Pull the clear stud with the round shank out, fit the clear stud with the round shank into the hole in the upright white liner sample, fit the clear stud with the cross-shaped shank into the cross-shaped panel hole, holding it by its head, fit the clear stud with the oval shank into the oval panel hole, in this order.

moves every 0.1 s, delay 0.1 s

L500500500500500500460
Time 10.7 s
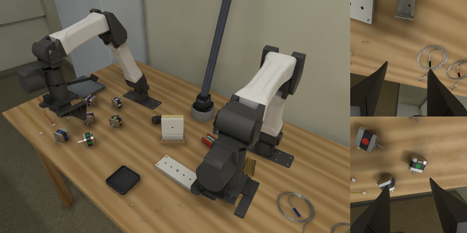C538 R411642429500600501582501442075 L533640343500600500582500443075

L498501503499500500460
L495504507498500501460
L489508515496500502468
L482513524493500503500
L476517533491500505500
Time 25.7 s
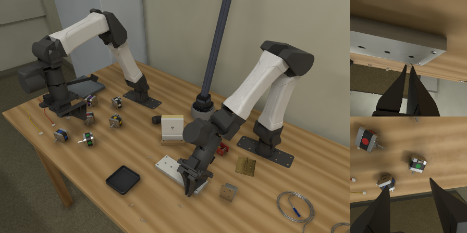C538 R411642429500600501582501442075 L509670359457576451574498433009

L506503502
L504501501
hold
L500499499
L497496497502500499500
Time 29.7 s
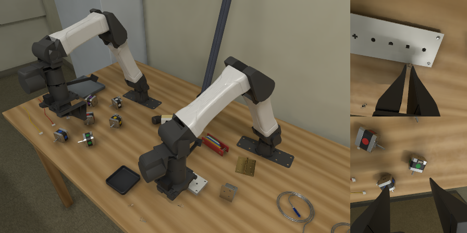C538 R411642429500600501582501442075 L509666368508599511574501433009

L506496506503500497490
L504495502502499498500
L503491503500500500500
L504487507497501501500
L514483517496500502500
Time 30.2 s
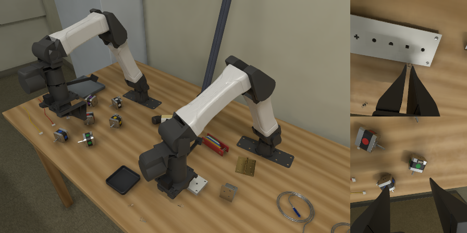C538 R411642429500600501582501442075 L509663369507599509574501433009

L523484527496500502500
L529493533496500502500
L528504533496500502500
L522512524497499502500
L514516515498499501500
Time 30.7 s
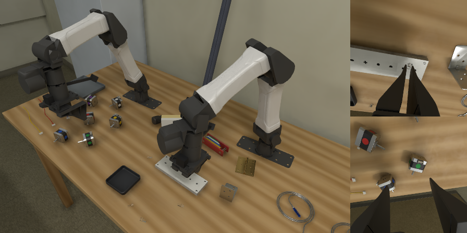C538 R411642429500600501582501442075 L520662381503600503574500433009

L507515506
L503511501
L501506499
hold
hold
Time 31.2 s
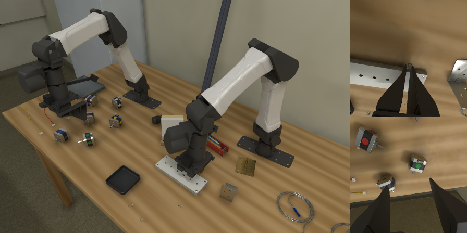C538 R411642429500600501582501442075 L522666383502600502575500433009

hold
L500503498499500500509
L499505497
L499505497
L499503497
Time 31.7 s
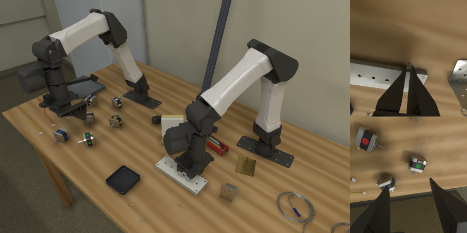C538 R411642429500600501582501442075 L522668382502600502575500433009

L498502497499500501500
L496501495498500502500
L495500494498500502500
L494500493497500502500
L492500491496500503500
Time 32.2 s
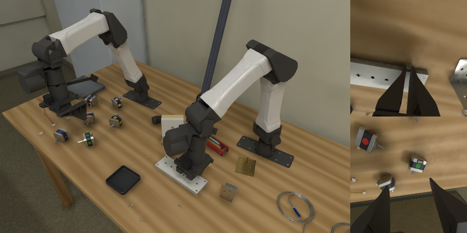C538 R411642429500600501582501442075 L521668381502600502575500434010

L490500490496500504500
L488501488495500505500
L486501486494500506500
L484500484493500506500
L483499482493500507500
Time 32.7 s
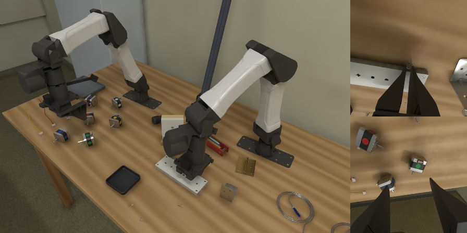C538 R411642429500600501582501442075 L521668381502600502575500434010

L482498481
L482497480492500506500
L484497482
L489499487496500503509
L492500492
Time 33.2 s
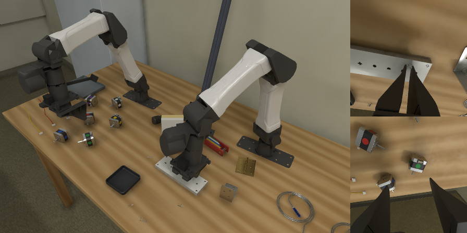C538 R411642429500600501582501442075 L517666377497600498575500434010

hold
L497500496
hold
hold
hold
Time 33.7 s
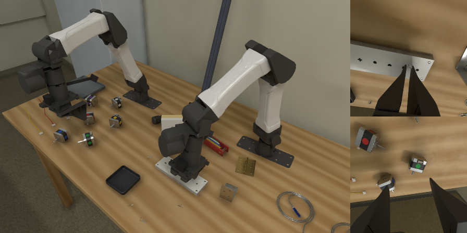C538 R411642429500600501582501442075 L516666376497600497575501434010

L499499500500501500490
L500497504500501499500
L500493512502500498500
L498490520504500496500
L495490526506500494500
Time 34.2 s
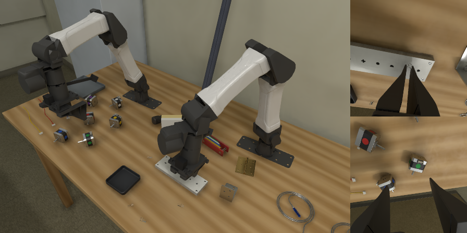C538 R411642429500600501582501442075 L516664380499600500574500433009

L492494530507500492500
L492502525506499493500
L493509517505499495500
L495511508
L497509502
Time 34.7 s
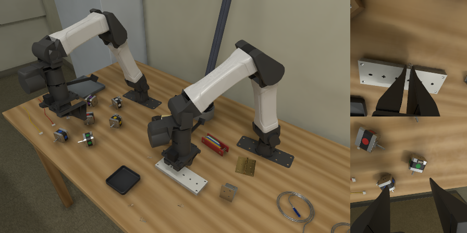C538 R411642429500600501582501442075 L513665389509599508575499433009

L498505500
hold
hold
L500501500
L499501500500499500509
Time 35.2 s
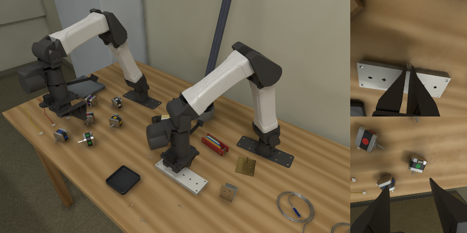C538 R411642429500600501582501442075 L513666389509599508575499433009

L498502500
L497503499501500501500
L496503498500500502500
L496502497
L495502496498500502500
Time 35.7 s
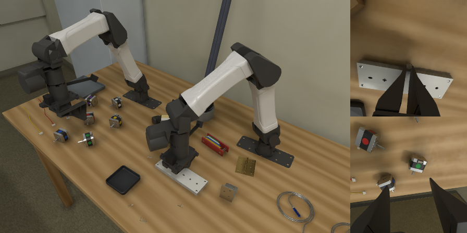C538 R411642429500600501582501442075 L512667389508599508575499434009

L493502494497500503500
L491502492
L489502490496500504500
L486502488495500506500
L484503486494500507500
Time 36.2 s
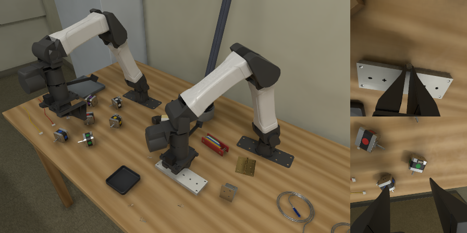C538 R411642429500600501582501442075 L512667389509599508575499434010

L482503484493500507500
L480503483492500508500
L479502481491500509500
L478502480
L478501479492500509500
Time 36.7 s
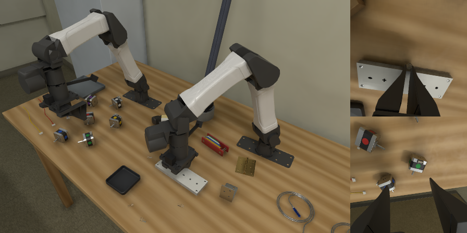C538 R411642429500600501582501442075 L511666389509599509575499434010

L478501479492500509500
L488501487495501504509
hold
hold
hold
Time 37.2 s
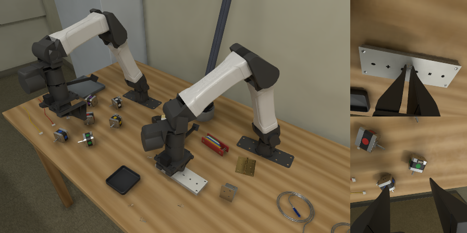C538 R411642429500600501582501442075 L507666384503600503575500433010

L498501497499500501500
hold
hold
hold
L503497499500502499490
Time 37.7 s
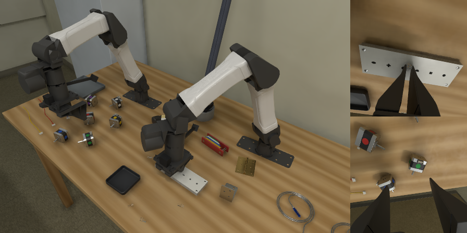C538 R411642429500600501582501442075 L506666384502600503575501434010

L508493498501505498500
L514490490503513496500
L519489481505520493500
L522491475506525491500
L523493473507527491500
